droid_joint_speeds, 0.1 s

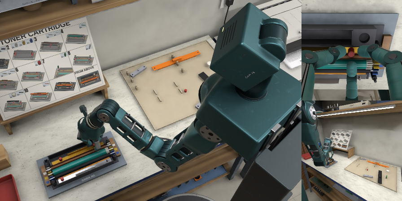R joints -20 14 109 15 -85 160, 467 170 73, 1 0 -100, -72 -69 -1, 23, tips 0 -20 152, 17 10 152, -17 10 152. Torso joints 660. Base. Camera -147 478 1252, 42 -42 -80, -68 -73 3

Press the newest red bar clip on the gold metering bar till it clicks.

[0.00, 0.03, 0.05, 0.00, -0.08, 0.02, 0.84, 0.000, 0.000, 0.000, 0.000, 0.000, 0.000, 0.000, 0.000, 0.000, 0.000, 0.000, 0.000, 0.00]
